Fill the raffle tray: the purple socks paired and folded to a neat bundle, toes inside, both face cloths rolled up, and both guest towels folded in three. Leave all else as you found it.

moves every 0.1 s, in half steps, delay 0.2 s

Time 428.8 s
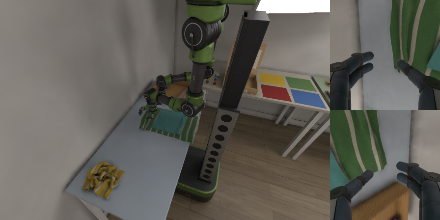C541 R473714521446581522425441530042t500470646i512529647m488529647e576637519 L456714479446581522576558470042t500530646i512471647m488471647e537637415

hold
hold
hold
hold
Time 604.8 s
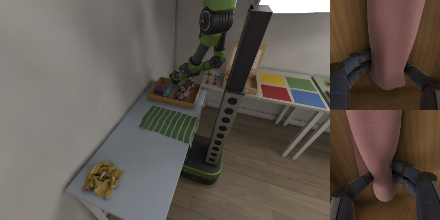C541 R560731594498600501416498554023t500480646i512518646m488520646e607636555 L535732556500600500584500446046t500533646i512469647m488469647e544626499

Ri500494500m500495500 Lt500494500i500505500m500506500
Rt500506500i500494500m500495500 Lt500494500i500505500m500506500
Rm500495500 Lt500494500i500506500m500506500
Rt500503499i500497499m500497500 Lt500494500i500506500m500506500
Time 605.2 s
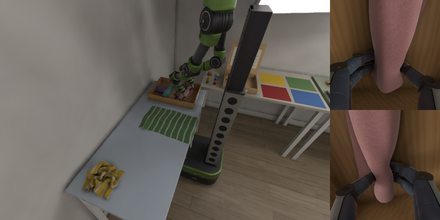C541 R560731594498600501416498554014t500484646i512515647m488516647e607636555 L535732556500600500584500446034t500526646i512474647m488475647e544626499

Rt500509497i500492497m500494498 Lt500494500i500506500m500506500
Rt500514494i500487495m500489496 Lt500494499i500506499m500506499
Rt500517492i500485494m500487494 Lt500493499i500507499m500507499
Rm500488495 L502500496t500498499m500507499
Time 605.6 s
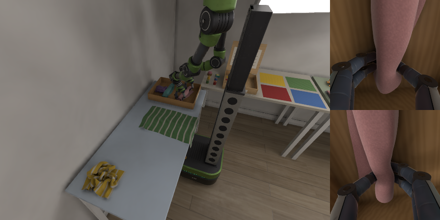C541 R560731594498600501416498554009t500487646i512513647m488514647e607636555 L535732556500600500584500446025t500521646i512479647m488479647e544626499

Rt500514494i500487495 Li500506499
Rt500515493 Li500506499m500507499
Ri500486494m500488495 Li500506499m500507499
Lt500498499
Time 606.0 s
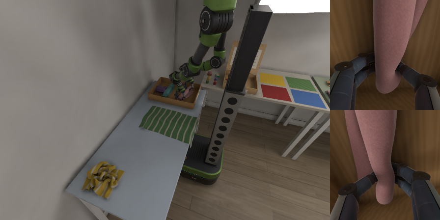C541 R560731594498600501416498554007t500488645i512512647m488512646e607636555 L535732556500600500584500446022t500522646i512482647m488483647e544626499

Li500506499m500506499
Lt500498499
Rt500516492 Lt500496499i500502499m500503499
Lt500489496i500506497m500507497
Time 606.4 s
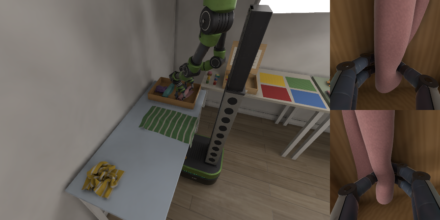C541 R560731594498600501416498554007t500488645i512511647m488512646e607636555 L535732556500600500584500446019t500523646i512486647m488486647e544626499

Lt500483494i500510496m500511495
Rt500516493 Lt500483494i500511496m500512495
L500500498
hold
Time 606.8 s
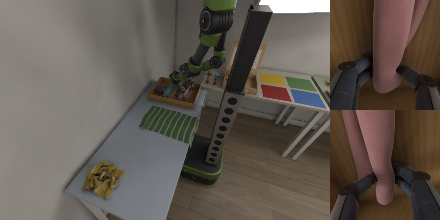C541 R560731594498600501416498554007t500488645i512511647m488512646e607636555 L535732556500600500584500446010t500518644i512490645m488491645e544626499

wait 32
R502492498502500502500 L502494498500500502500
R502484498505498506500 L502486498503500506500
R502472498507498509500 L502472498505500507500
R502460498507498511500 L502460496507498509500i500509497
R504452496510498513500 L502452496507498511500
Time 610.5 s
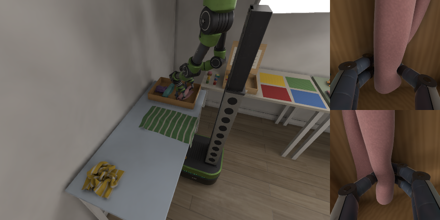C541 R560730595496600502416496554007t500488645i512511647m488512646e609636553 L535731556499600501584502446010t500518644i512490645m488491645e546628495

R502446496510496515500 L502446496508498513500
R498438496512494519500 L501438494510496519500
R491430495515494524500 L499430490513494525500t500487495
R483424492515492528500 L494424485517492528500
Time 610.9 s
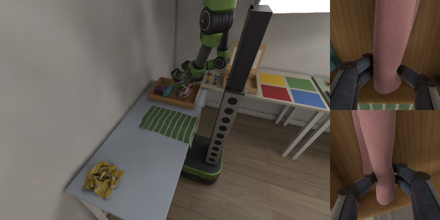C541 R560722594488599507416486552006t500488645i512511647m488512646e616634548 L535722555492600505584510447010t500517644i512490645m488491645e550632485

R474420487516490530500 L490420479518490530500t500487495m500510496
R465428480515490528500 L486428469518488530500
R463440472513488525500 L483440460515488528500
R454454453510486521500 L479454440511486523500
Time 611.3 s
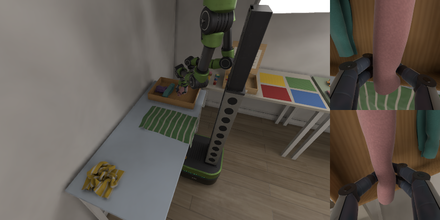C541 R556709593472595515417468546006t500489645i512512647m488513646e625631542 L533710553475596513584528453009t500516644i512489646m488490646e556636471

R446464432508482517500 L475464420508484517500i500510496m500511496
R440474412506482513500 L468474399506482515500
R438482400503480512500 L467482389506480513500
R440490398501482506500 L467490387503482510500
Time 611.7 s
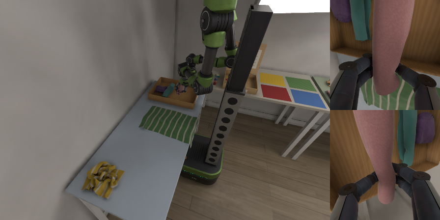C541 R548701585460590518418456536006t500489645i512512647m488513647e633629547 L529702543462591517583541462009t500516644i512489646m488490646e560636455

R444498400500482500500 L469496391502482504500
R446504401498484496500 L470504395500484500500
R451510405497484494500 L472508398498484498500
R458512418497488494500 L478512414498488498500t500487495
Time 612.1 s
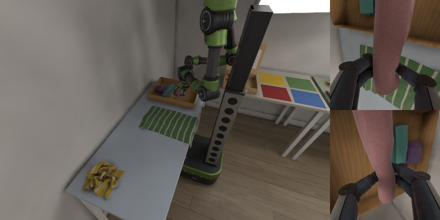C541 R537699568456588515416453527006t500489645i512512647m488513647e631631560 L523700524457589515584546472009t500516644i512489646m488490646e567634440

R470512433498490496500 L484512431498490498500
R483510460 L491508459
R494506481498496498500
hold
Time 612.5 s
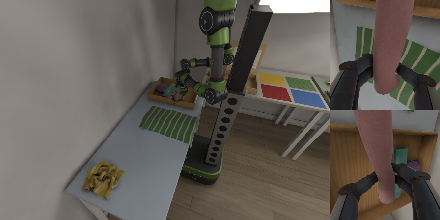C541 R530701555457590511413456522006t500489645i512512647m488513646e623633565 L519702510457590511587544478009t500516644i512489646m488490646e574632435

hold
hold
hold
hold
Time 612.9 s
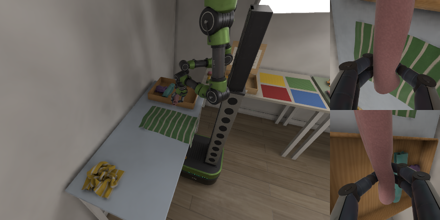C541 R530702553458590510413456521006t500489645i512512647m488513646e623634565 L519702509457590510587544478009t500516644i512489646m488490646e574632435

R500500502 L500500500
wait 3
B500501500
B499507500
B497519500
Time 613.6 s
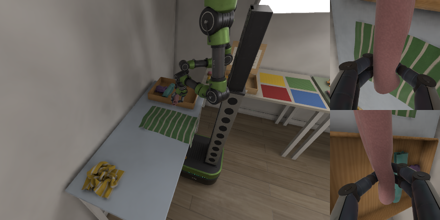C541 R530702554458590510412457521006t500489645i512512647m488513646e622634564 L519702509457590510587544478009t500516644i512489646m488490646e574632435

B496532501
R499498488 B494542501
B493551501
B493556501
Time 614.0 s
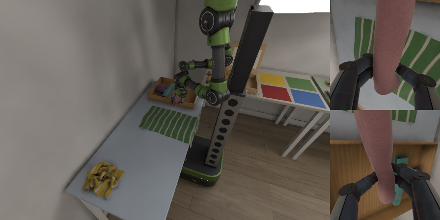C541 R528702545458590510413457521006t500489645i512512647m488513646e619634552 L517702500457590510587544478009t500516644i512489646m488490646e571632423

B493557501
B492555501
B493550501
B495542500
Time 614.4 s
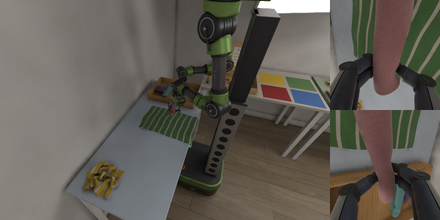C541 R521702519458590510412457521006t500489645i512512647m488513646e613634528 L510702474457590510587544479009t500516644i512489646m488490646e565632398

B496531500
B497519500
hold
hold
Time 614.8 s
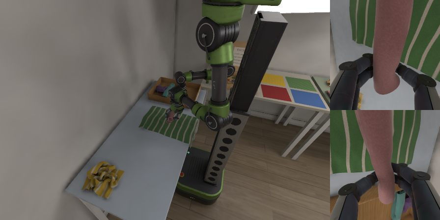C541 R517702502458590510412457521006t500489645i512512647m488513646e610634514 L506702457457590510587544479009t500516644i512489646m488490646e562632384

hold
hold
hold
hold
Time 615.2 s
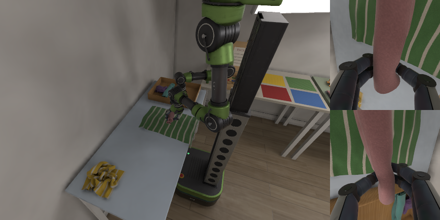C541 R517702503458590510412457521006t500489645i512512647m488513646e610634514 L506702458457590510587544478009t500516644i512489646m488490646e562632384

hold
hold
hold
hold
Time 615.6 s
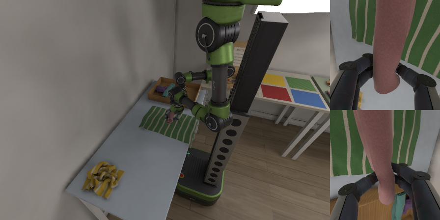C541 R517702502458590510412457521006t500489645i512512647m488513646e610634514 L506702457457590510587544479009t500516644i512489646m488490646e562632384

R518510500500500496500 L518510500500500496500
R534522496497500490500 L534522496499500490500
R556538494496500482500 L554536494496500480500
R566548493495500476500 L564546493495500474500i500510496
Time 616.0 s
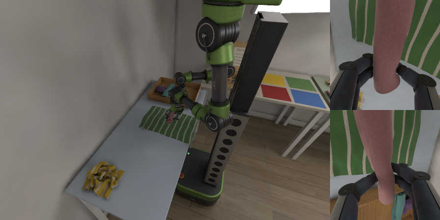C541 R518703502459591510412458521006t500489645i512512647m488513646e610633514 L508703457458590510588543478009t500516644i512489646m488490646e562632384

R564554493495500472500 L564552493493500471500
R554556494493500471500 L554554494495500470500
R538556496493500471500 L536554496495498470500
R524554495493500471500 L522552496495498470500
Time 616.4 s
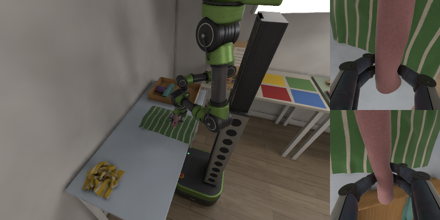C541 R529711501471596507407471522006t500489645i512511647m488512646e611633514 L518711456471596507593529477009t500517644i512490645m488491646e560633385

R512550497495500472500 L510550497495500472500
R502546498495500476500 L502546498495500476500
R494540501496500482500 L494542501496500482500
R487536506497500488500 L486536504496500486500
